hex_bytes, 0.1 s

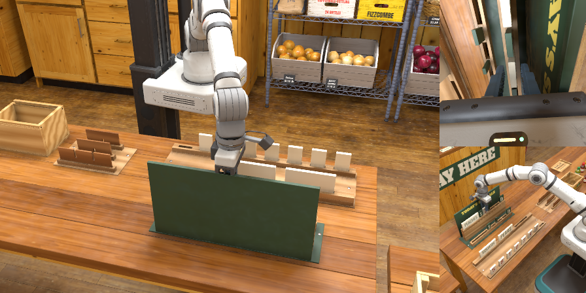R 13 723 916, 0 100 0, -27 0 -96, 26. Base. Camera 885, -1 55 83, 100 2 0

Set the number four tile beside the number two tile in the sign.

8008007CE800800800C39800800800
